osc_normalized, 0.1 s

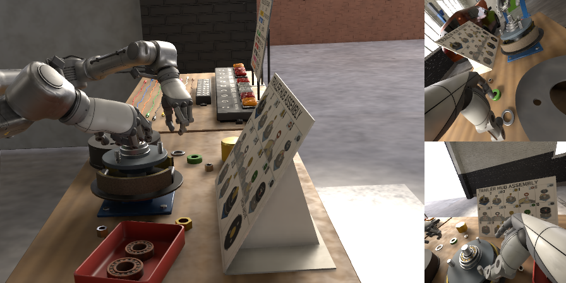R 594 -86 181, 1 71 -71, 100 -3 -1, 46, tips 12 8 134, 16 94 135, 7 47 80, -11 43 71. L 659 321 69, 0 -1 -100, -50 86 -1, 28, tips 14 -19 124, 17 -80 123, 7 -47 80, -11 -44 71. Base. Camera 789 -1104 487, -2 95 -30, 100 1 -4

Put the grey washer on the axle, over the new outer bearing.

[0.000, 0.000, 0.000, 0.000, 0.000, 0.000, 0.11, 0.000, 0.000, 0.000, 0.000, 0.000, 0.000, 0.000, 0.000, 0.000, 0.000, 0.000, 0.000, 0.000, 0.000, 0.000, 0.000, 0.000, 0.000, 0.42, 0.002, -0.008, -0.009, 0.000, 0.000, 0.000, -0.001, 0.002, 0.009, 0.008, 0.000, 0.003, 0.000, 0.000, 0.000]
